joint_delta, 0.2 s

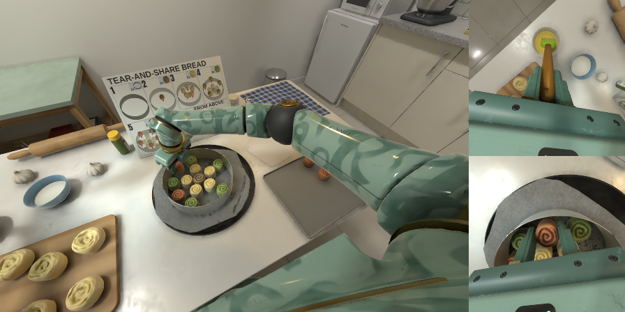R joints 82 7 -89 69 -136 87 -2, 562 13 52, 13 12 -98, 64 -77 -1, 35. L joints 120 75 -96 83 119 -112 -96, 514 556 300, 23 16 -96, 64 -77 2, 19. Torso joints 280. Base. Head -23 51. Camera 160 -30 549, 57 -25 -78, -40 -92 0

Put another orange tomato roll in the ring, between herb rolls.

R482492497479494477500499 L500500500501500500501490 B500500500
